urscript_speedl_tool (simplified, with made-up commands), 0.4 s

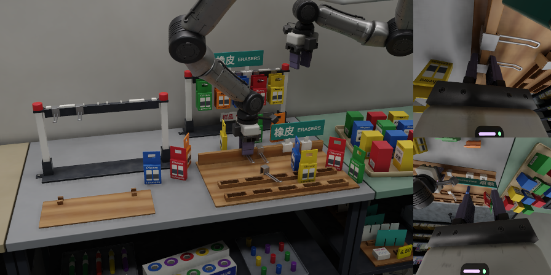R 313 425 1469, -1 100 0, 85 1 53, 36. L 135 687 1350, 0 100 0, 23 0 -97, 20. Base. Camera 1583, 0 43 90, 100 0 0

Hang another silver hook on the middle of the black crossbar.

right: speedl(in_tool([0.000, 0.000, 0.000, 0.00, 0.00, 0.00]), a=5)
right: rq_move(157)
left: speedl(in_tool([-0.002, 0.002, -0.083, 0.00, 0.00, 0.00]), a=5)
left: rq_move(226)
set_base([0.000, 0.000, 0.000])
